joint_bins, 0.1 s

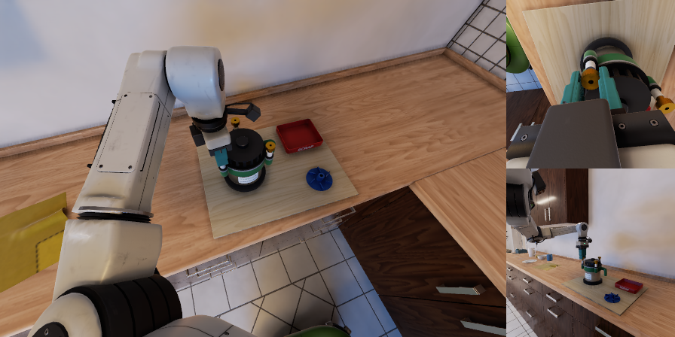R joints -68 70 78 89 -69 -101 -115, 800 192 200, 0 0 -100, 99 14 0, 25. Torso joints 588. Base. Head -14 59. Camera 508 178 600, 50 -13 -86, -25 -97 0

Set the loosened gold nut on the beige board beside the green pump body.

129 125 124 129 132 125 84 0 128 128 128 128 128 128
